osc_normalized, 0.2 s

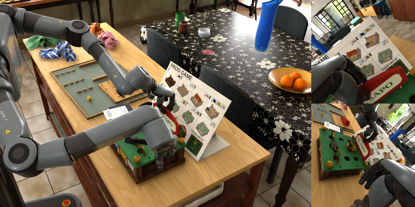R 553 -435 242, 0 0 -100, 54 84 0, 33, tips 16 22 123, 26 71 124, 6 71 124, -13 40 67. L 670 -126 198, 6 -1 -100, -97 -22 -6, 5, tips 17 -34 123, 24 -56 124, 6 -55 124, -14 -42 56. Base. Camera 326 -1125 983, 23 78 -58, 96 -29 -1

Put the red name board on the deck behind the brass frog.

[0.000, 0.000, 0.000, 0.000, 0.000, 0.000, 0.31, 0.000, 0.000, 0.000, 0.000, 0.000, 0.000, 0.000, 0.000, 0.000, 0.000, 0.000, 0.000, -0.005, -0.007, -0.001, 0.000, 0.000, 0.000, 1.00, 0.000, 0.000, 0.000, 0.000, 0.000, 0.000, 0.000, 0.000, 0.000, 0.000, 0.000, 0.000, 0.000, 0.000, 0.000]
